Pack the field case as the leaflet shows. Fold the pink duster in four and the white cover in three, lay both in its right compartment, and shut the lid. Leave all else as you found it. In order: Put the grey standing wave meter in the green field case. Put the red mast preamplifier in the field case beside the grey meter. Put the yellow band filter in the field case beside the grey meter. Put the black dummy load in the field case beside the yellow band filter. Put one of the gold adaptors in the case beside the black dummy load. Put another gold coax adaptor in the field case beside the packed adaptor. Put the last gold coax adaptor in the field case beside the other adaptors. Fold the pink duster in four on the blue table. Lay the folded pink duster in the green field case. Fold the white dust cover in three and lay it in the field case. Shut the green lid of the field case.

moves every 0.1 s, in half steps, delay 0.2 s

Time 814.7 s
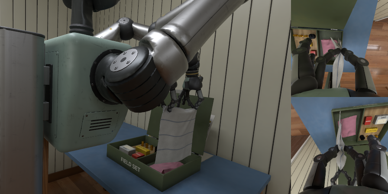C506 R526531447518597516432500573000t500494646i523578646m500509648r477578645e551438375 L561531479518597516568500427000t500513646i523422645m500496646r477423645e472447472

hold
hold
hold
hold
hold
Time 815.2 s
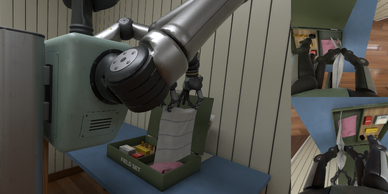C506 R526531447518597516432500573000t500494646i523578646m500509648r477578645e551438375 L561531479518597516568500427000t500513646i523422645m500496646r477423645e472447472

R495514510 L493508511
R491530519500498500500 L489520524502498499500
R491544524500496500500 L486532529502496499500
R490556522 L487542525
R488566516 L487554519
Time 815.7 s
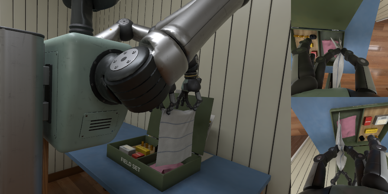C506 R525537450517597516431500572000t500494646i523578646m500509648r477578645e552441380 L559535483517597517569500428000t500513646i523422645m500496646r477423645e472448475

R485568513e499530546 L485564513
R480562517 L478562517
R474554523t500520489m500470483 L474554525
R469548528t500519490m500471484r500499500 L469548528
R468546531t500517491m500474486 L466546531
